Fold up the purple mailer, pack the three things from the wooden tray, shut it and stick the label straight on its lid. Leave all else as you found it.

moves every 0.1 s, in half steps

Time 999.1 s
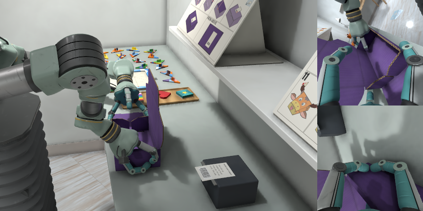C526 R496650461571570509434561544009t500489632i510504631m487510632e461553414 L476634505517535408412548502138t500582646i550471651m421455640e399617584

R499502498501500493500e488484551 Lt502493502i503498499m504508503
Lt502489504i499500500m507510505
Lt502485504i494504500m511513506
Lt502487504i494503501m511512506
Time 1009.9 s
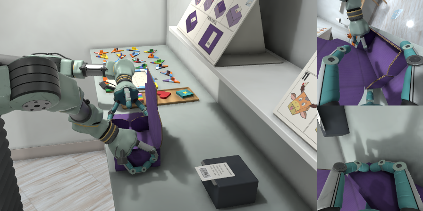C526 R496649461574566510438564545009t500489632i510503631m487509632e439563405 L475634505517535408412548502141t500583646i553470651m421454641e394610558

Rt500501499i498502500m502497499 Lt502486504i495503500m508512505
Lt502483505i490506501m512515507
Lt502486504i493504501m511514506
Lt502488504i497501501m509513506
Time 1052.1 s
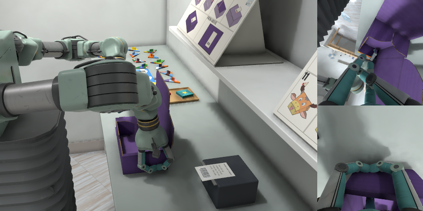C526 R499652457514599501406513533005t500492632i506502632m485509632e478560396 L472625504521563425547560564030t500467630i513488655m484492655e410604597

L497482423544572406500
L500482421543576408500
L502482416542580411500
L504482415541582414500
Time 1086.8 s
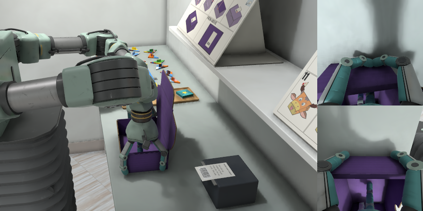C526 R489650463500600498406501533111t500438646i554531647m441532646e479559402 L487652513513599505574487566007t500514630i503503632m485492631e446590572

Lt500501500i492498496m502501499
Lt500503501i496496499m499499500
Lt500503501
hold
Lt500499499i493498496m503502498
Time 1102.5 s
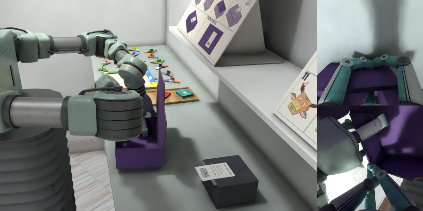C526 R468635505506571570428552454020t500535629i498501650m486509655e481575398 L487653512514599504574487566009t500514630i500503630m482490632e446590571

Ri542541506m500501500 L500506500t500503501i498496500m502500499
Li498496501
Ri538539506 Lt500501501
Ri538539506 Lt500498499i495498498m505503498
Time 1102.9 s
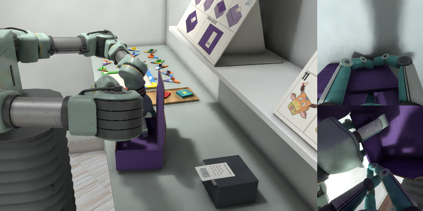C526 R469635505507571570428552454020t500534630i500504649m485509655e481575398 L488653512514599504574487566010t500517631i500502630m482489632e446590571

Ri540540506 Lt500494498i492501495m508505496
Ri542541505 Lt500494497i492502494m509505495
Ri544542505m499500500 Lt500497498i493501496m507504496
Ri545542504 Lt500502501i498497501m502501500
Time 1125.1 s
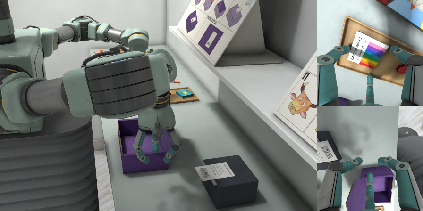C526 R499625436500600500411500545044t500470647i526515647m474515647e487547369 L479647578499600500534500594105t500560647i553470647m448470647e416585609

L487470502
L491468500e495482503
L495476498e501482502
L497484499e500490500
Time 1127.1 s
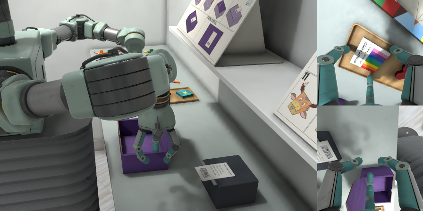C526 R499625436500600500411500545044t500470647i526515647m474515647e486548369 L475648580499600500524500597105t500560647i553470647m448470647e412584610

hold
hold
hold
L504496495
L512496492
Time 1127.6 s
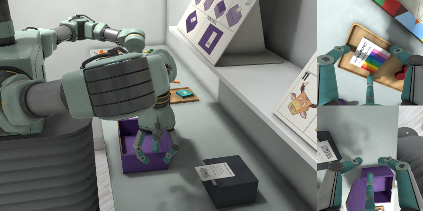C526 R499625436500600500411500545044t500470647i526515647m474515647e486548369 L476648580499600500525500597105t500560647i553470647m448470647e412584610

L519496488
L521498485
L521498485
L520498486
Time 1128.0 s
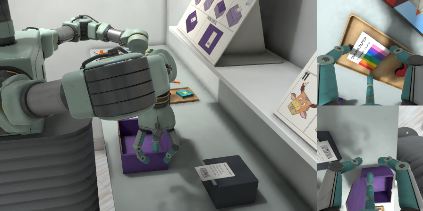C526 R499625436500600500411500545044t500470647i526515647m474515647e486548369 L479648578499600500525500597105t500560647i553470647m448470647e416585609

L510494493
L501490497
L492482502
L488476504
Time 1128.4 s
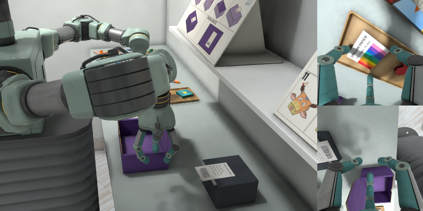C526 R499625436500600500411500545044t500470647i526515647m474515647e486548369 L480647578499600500525500597105t500560647i553470647m448470647e417584609

L490470503
L495468503
L496474502
hold
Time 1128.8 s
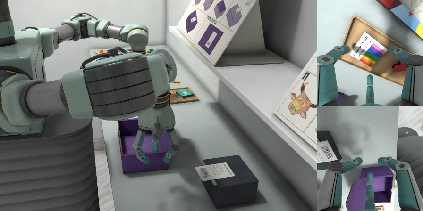C526 R499625436500600500411500545044t500470647i526515647m474515647e486548369 L479643578500600500525500597105t500560647i553470647m448470647e416583609

hold
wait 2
L496502500502506499500
L491506500502512499500
L487510502500516500500
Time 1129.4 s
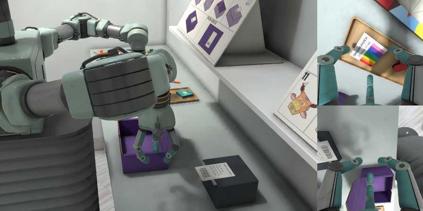C526 R499625436500600500411500545044t500470647i526515647m474515647e486548369 L479643578500600500527500596105t500560647i553470647m448470647e416582610

L487510502500518500500
L489514501
L494518501
L496522500
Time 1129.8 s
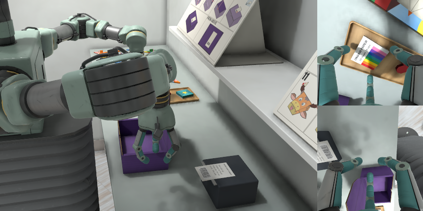C526 R499625436500600500411500545044t500470647i526515647m474515647e486548369 L477645579500600500534500594105t500560647i553470647m448470647e414583610

L497522499
L499520498
L499516498
L499510498
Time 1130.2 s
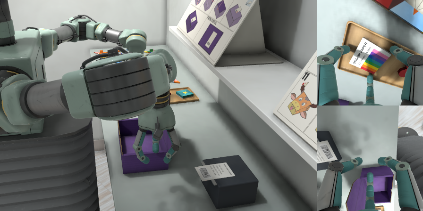C526 R499625436500600500411500545044t500470647i526515647m474515647e486548369 L477649579500600500534500594105t500560647i553470647m448470647e414585610

L499506498
hold
hold
hold
L497496499t500492500i493504500m507504500
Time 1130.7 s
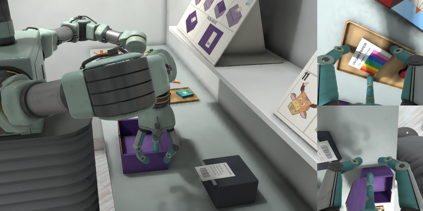C526 R499625436500600500411500545044t500470647i526515647m474515647e486548369 L477650579500600500534500594105t500560647i553470647m448470647e414585610

Lt500488500i490506500m510506500
Li490506500m510506500
Lt500503500i498500500m501501500
L499496498t500501500i497501500m504503500
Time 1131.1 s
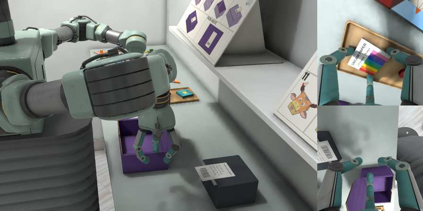C526 R499625436500600500411500545044t500470647i526515647m474515647e486548369 L477650579500600500534500594089t500552647i544475647m454473647e414585610

Lt500496499i493504499m509506499
Lt500493499i491505499m510506499
Lt500489499i488507499m513507499
Lt500489499m512507499
Lm512508499
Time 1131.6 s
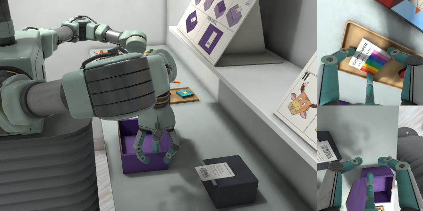C526 R499625436500600500411500545044t500470647i526515647m474515647e486548369 L477650579500600500534500594084t500553647i541476647m457474647e414585610

L499494498
L497490499m511509498
L499482498
L497472495
L496456488
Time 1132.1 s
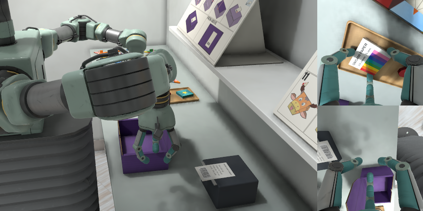C526 R499625436500600500411500545044t500470647i526515647m474515647e486548369 L477648579500600500534500594084t500553647i541476647m457474646e414584610

L494442476
L491430455
L488424432m510509498
L483428410
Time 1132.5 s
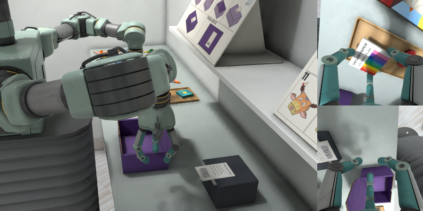C526 R499625436500600500411500545044t500470647i526515647m474515647e486548369 L476639574500600500534500594084t500553647i541476647m457475646e416581610

L480436391
L478444377i491507498m510510499
L475454367e583478464
L477460362
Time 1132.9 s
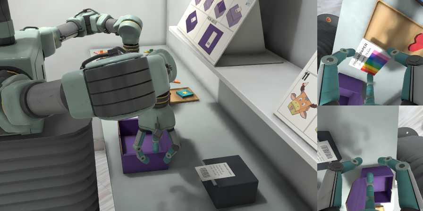C526 R499625436500600500411500545044t500470647i526515647m474515647e486548369 L473630556500600500534500594084t500553647i541476646m456475646e425578606

L478466361
L485472361
L494478361499500498500
L508486361
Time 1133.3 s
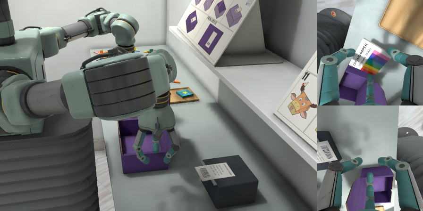C526 R499625436500600500411500545044t500470647i526515647m474515647e486548369 L471625535500600501534499594084t500553647i540476646m456475646e442575597

L521494361i493507499
L533500362499498498500
L542504362
L544506363498500496500
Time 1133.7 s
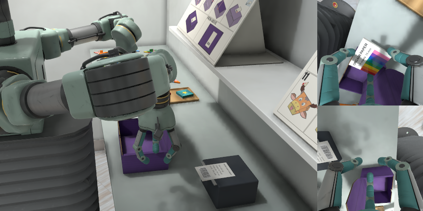C526 R500625436500600500411500545044t500470647i526515647m474515647e486548369 L476625513501600501533499594084t500553646i541476646m457475646e460576580

L545508365498500496500
L545506372500500496500
L539506383
L533504402
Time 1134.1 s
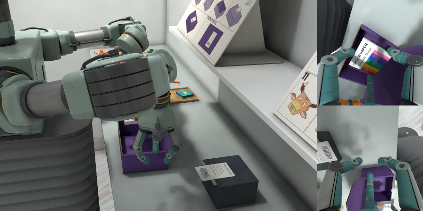C526 R500625436500600500411500545044t500470647i526515647m474515647e486548369 L483627493502600501533498594084t500553646i541476646m457475646e472577561

L525502426
L516500452
L507500474
L502498490499500498500
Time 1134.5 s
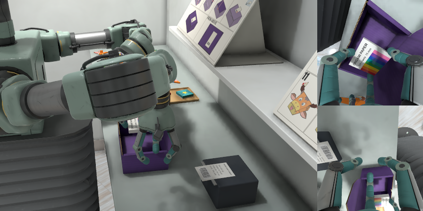C526 R500625436500600500411500545044t500470647i526515647m474515647e486548369 L487627483503600501533498594084t500553646i541476646m457475646e476576552

L499498498
L498498501499500498500
hold
hold
L501504502i493508499
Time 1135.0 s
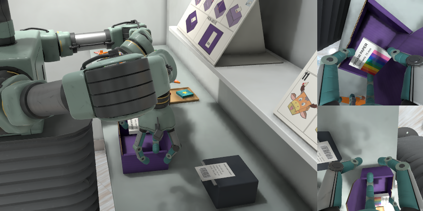C526 R500625436500600500411500545044t500470647i526515647m474515647e486548369 L487627483503600501533498594084t500553646i541477646m457475646e476577551

L506512504
L513526504
L516538505
L513550504
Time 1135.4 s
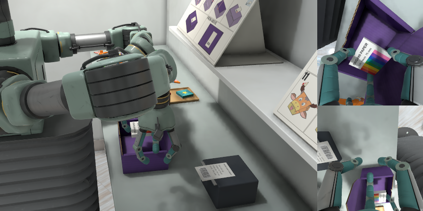C526 R500625436500600500411500545044t500470647i526515647m474515647e486548369 L489632483503600501533498594084t500553646i541477646m457476646e476579552

L506558504
L501562502i493507499m509510499
L498564501
L498558501
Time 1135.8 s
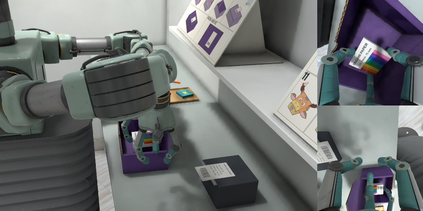C526 R500625436500600500411500545044t500470647i526515647m474515647e486548369 L490642483503600501533498594084t500553646i541477646m457476647e476585552

L498552501
L498540501
L496530502
L496520502
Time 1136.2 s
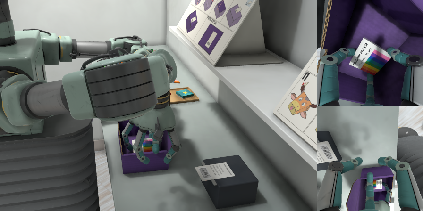C526 R500625436500600500411500545044t500470647i526515647m474515647e486548369 L490648483503600501533498594084t500553646i541477646m457476647e476591552

L496512502
L498506501
hold
hold
Lt500492500i495505499m507508499
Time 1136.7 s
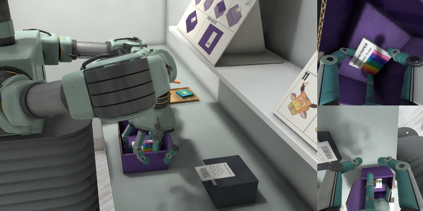C526 R499625436500600500411500545044t500470647i526515647m474515647e486548369 L490650483503600501533498594085t500554647i542477646m457476647e475592552

Lt500497500i498502500m502503500
Lt500501500i501500500m499500500
Lt500502500i502499500m498499500
Lt500503500i503498500m497498500
Lt500504500i504497500m496498500
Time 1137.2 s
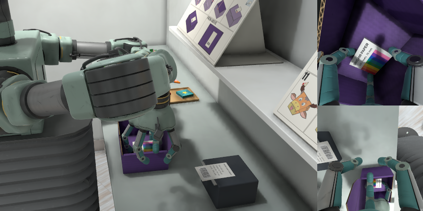C526 R500625436500600500411500545044t500470647i526515647m474515647e486548369 L490650483503600501533498594090t500557647i543476646m454474647e476592552

Lt500504500i509494500m495497500
Lt500501500i510493500
Lt500499500i509494500m498498500
Li506495500
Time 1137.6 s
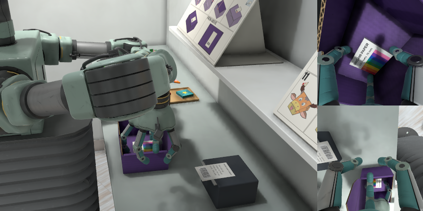C526 R500625436500600500411500545044t500470647i526515647m474515647e486548369 L490650483503600501533498594102t500559647i552470646m450472647e476592552

hold
L496488502
L496476502i501499500
L498456501i499501500
L498438501i498501500
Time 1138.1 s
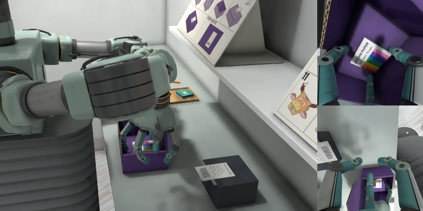C526 R500625436500600500411500545044t500470647i526515647m474515647e486548369 L490647483503600501533498594103t500558647i554468647m450471647e476590552

L497420504i497502500
L494406510i497502500
L486406530
L474414554
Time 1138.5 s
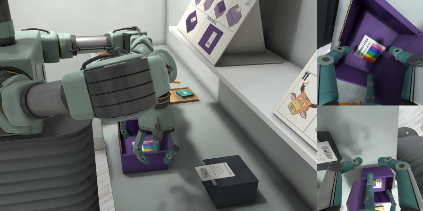C526 R500625436500600500411500545044t500470647i526515647m474515647e486548369 L490635485504600501533498594100t500558647i551470646m450471647e476581553

L460436588499500503500
L448456614
L440474634
L436482643499500503500
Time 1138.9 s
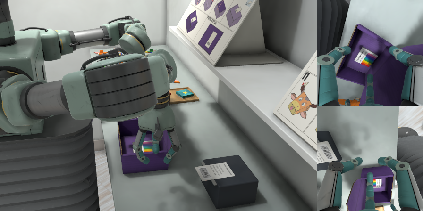C526 R500625436500600500411500545044t500470647i526515647m474515647e486548369 L483626499503600500533499594100t500558647i550471646m450471647e469576568

L435486645500500504500
L438488646
L453492645501498502500
L472498642501496497500
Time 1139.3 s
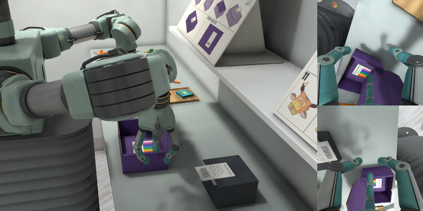C526 R499625436500600500411500545044t500470647i526515647m474515647e486548369 L474625522501600500533500594100t500558647i550471646m450471647e453575588

L502506640503494492500
L531514639503492487500
L553520639503490485500
L566522639504490482500
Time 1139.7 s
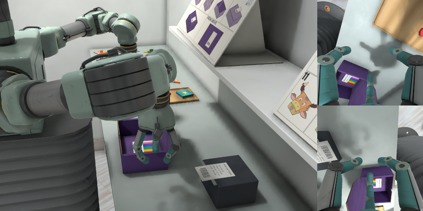C526 R499625436500600500411500545044t500470647i526515647m474515647e486548369 L477626543506600500530498596100t500558647i550471646m450471647e435576601

L568524638503488480500
L571524639505488479500
L571526639505488479500
L572526636505488479500
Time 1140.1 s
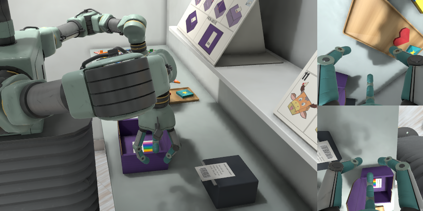C526 R499625436500600500411500545044t500470647i526515647m474515647e486548369 L488631565516599503523494597100t500558647i550471646m450471647e424579607

L570524633503490480500
L565522624503490480500
L553518603503492485500
L539512577504492487500
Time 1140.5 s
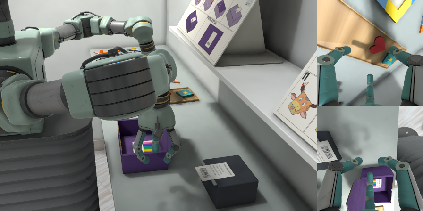C526 R499625436500600500411500545044t500470647i526515647m474515647e486548369 L499635585525597505517490598100t500558647i550471646m450471647e419582609

L524506546
hold
hold
L500496500
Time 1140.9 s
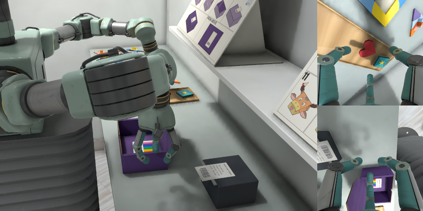C526 R499625436500600500411500545044t500470647i526515647m474515647e486548369 L502636591529596507515488598100t500558647i550471646m450471647e418583609

L499496498500500500500
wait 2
L499498498t500497500i496503500m503502500
L499500498t500489500i490506500m510506500
L502504499t500489500i489506500m510506500
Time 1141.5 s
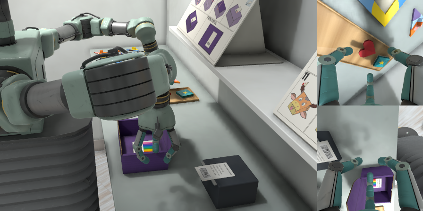C526 R499625436500600500411500545044t500470647i526515647m474515647e486548369 L502636591528596507515489598087t500552647i544474647m456475647e418583609

L502506499t500491500i490506500m510506500
L504508498t500494500i490506500m510506500
L504508498t500489500i490506500m510506500
L504508498t500488500i491505500m509505500
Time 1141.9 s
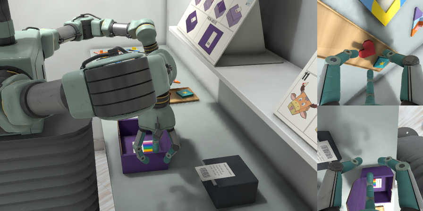C526 R499625436500600500411500545044t500470647i526515647m474515647e486548369 L503638591528596507515489598061t500540647i533481647m467481647e419584609

L503508501498498501500t500490500i496503500m505503500
L503508501i497502500m503502500
L503508501t500497499i495503499m505503499
L504508500t500499500i498501500m501500500
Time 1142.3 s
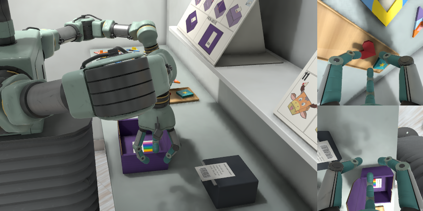C526 R499625436500600500411500545044t500470647i526515647m474515647e486548369 L504639591528596506514490598048t500532646i527484646m473484646e420584608

L504508498501500502500
L504506498m499499500
L502508499
L503508501
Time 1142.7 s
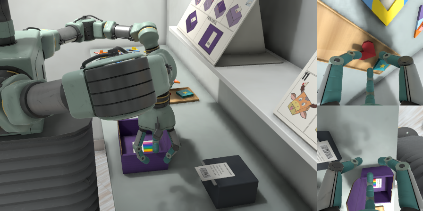C526 R499625436500600500411500545044t500470647i526515647m474515647e486548369 L504641591527596506514489598048t500532647i527484646m472484647e421585608

L503508501500498500500
L503506501
L502506499
L502510499499500503500
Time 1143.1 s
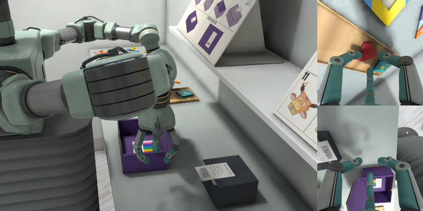C526 R499625436500600500411500545044t500470647i526515647m474515647e486548369 L505642591527596507513490599048t500532647i527484646m472484646e421586608

L501516497497500508500
L502522499497500515500
L502526499495500521500
L504522500495500525500
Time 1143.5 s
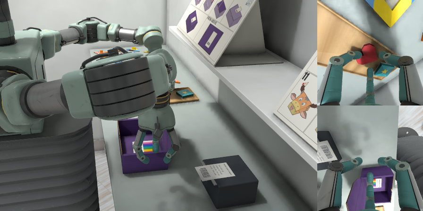C526 R499625436500600500411500545044t500470647i526515647m474515647e486548369 L505646591519598504514493599048t500532647i527484646m472484646e424586606

L504520498494500528500
L504516500493500530500
L504514500493500530500
L502508499
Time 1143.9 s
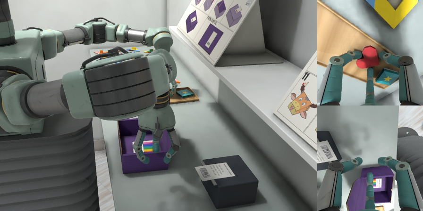C526 R499625436500600500411500545044t500470647i526515647m474515647e486548369 L506649592504600501515499599048t500532647i527484646m472484646e433586603

L501504497497500513500
hold
L497500499i501499500
hold
hold
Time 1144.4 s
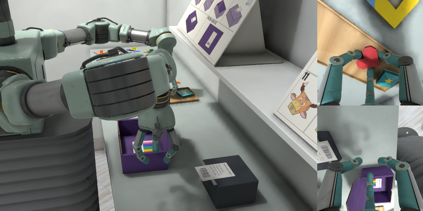C526 R499625436500600500411500545044t500470647i526515647m474515647e486548369 L506650591500600500515500599049t500532647i528484646m472484646e436585601

L497498499t500495500i496502500m504502500
L497496499
Lt500495500
Lt500496500i496502500m504502500
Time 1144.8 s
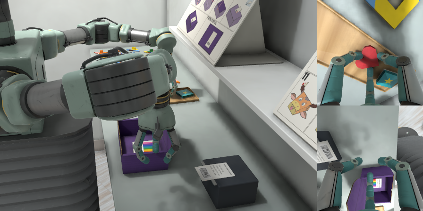C526 R499625436500600500411500545044t500470647i526515647m474515647e486548369 L506650591500600500515500599041t500528647i525486646m475485646e436585601

Lt500498499i498501499m502501499
Lt500495498i494504498m506504498
Lt500492497i490506496m510506496
Lt500492497i490506496m510506496
